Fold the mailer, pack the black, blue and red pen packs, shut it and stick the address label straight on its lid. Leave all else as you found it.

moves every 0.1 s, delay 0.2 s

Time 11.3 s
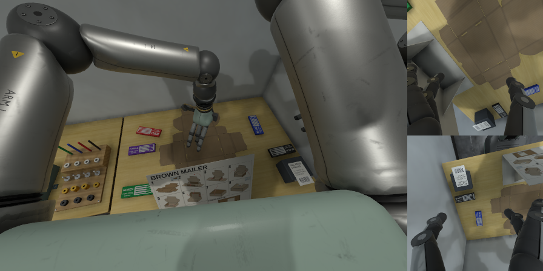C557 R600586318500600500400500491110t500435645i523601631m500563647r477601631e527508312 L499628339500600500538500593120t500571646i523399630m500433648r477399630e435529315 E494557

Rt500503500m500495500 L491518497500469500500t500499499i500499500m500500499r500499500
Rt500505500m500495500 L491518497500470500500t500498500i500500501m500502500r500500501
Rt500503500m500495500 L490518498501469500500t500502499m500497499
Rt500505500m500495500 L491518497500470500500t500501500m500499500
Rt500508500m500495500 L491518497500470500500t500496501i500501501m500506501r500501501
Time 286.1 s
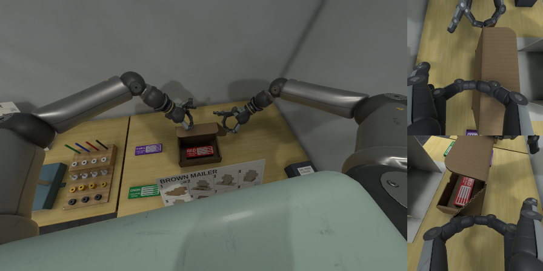C558 R527648355428568484466486593000t500490628i523592638m500505630r477591638e616569309 L485636354557582511514505401000t500510627i523413641m500496629r477413641e391570294 E488558

R487499488498516509500 Lt500498499i500507504m500505497r500501500
R486499490499516509500e512504483 Lt500501501i500507504m500499501r500502501
R485499492499515509500 Li500501500r500500499
R483498493499515510500 Lt500501501i500496498m500499500r500501500
R490499496t500502500i500504497m500496498 Lt500499500i500494496m500503498
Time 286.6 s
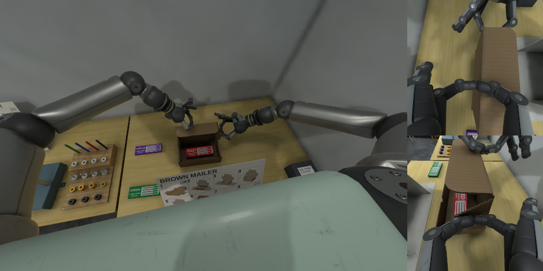C558 R521647350417555505496485599000t500490628i523592638m500505630r477591638e625571296 L485635354557582511514505401000t500510627i523418643m500496629r477411640e391569294 E488558

R504500501501496498500t500504498i500503498m500493495r500498501 Lt500496498i500498499m500507495r500503502
R514500506502488492500i500499500m500494496r500495503 Li500503501r500506503
R517500509501486491500t500505497i500497502m500491494r500494504 Lt500498500i500507504m500504498r500507504
R516500511501485491500i500496502m500491495r500493504 L499490500t500502502i500507503m500499501r500507504
R514500514501484491500t500505498i500494504 L498468500i500501500r500501500
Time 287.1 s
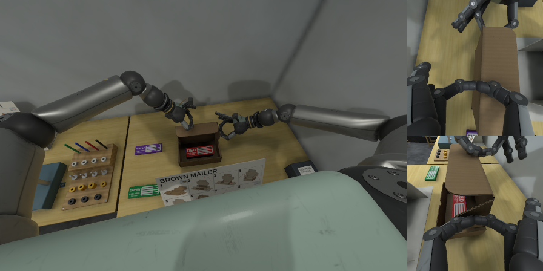C558 R522647350417555505495485599000t500491628i523592638m500504629r477588640e627571295 L485635354556582511514505401000t500510626i523416642m500496628r477415642e391569294 E488558

R513500516502485491500t500506498i500493504m500490495 L499462500t500501501i500495497r500495497e498478504
R512500516502485491500i500493504r500496502 L499477498t500499500i500491495m500502499r500492495e500484504
R509499511502488492500t500506497 Lt500497498i500494497m500506496r500495497e501495502
R503498505t500504498i500494503m500493496r500495502 L499499499500500500500t500495497i500501501m500508495r500501501
Rt500500499i500496502m500498498r500497501 Lt500497498i500506503m500504497r500506503
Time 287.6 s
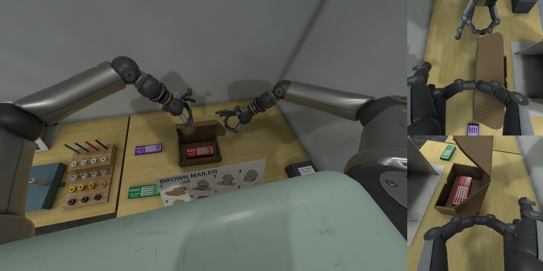C558 R530647358427567484466485593000t500491628i523584643m500504630r477581644e618568307 L485624354556582512514505401000t500511628i523414641m500495629r477414640e390563295 E488558

Ri500500499r500503498 L500499498t500501501i500507504m500499501r500506503
Rt500500499i500505497m500499498r500508496 Li500501501r500501501
Ri500508496r500509495 Li500496498r500496498
Ri500507496m500498499r500508496 Li500494497r500494497
Ri500505497 Lt500498499i500494497m500504498r500494497
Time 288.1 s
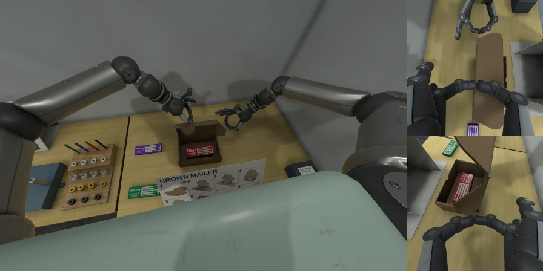C558 R531647358429569483464486592000t500490628i523583643m500505630r477583643e616567309 L485624354556582512514505401000t500511628i523417643m500495629r477417643e390562295 E488558

Ri500503498r500504498 Lt500495497i500499499m500507495r500499500
L499499498i500503502m500507495r500505503
Ri500502499 Lt500499499i500507504m500501499r500507504
Lt500501501i500504502m500499501r500503502
R500499498501499500500 L497498500501501500500i500500499m500499501r500499499
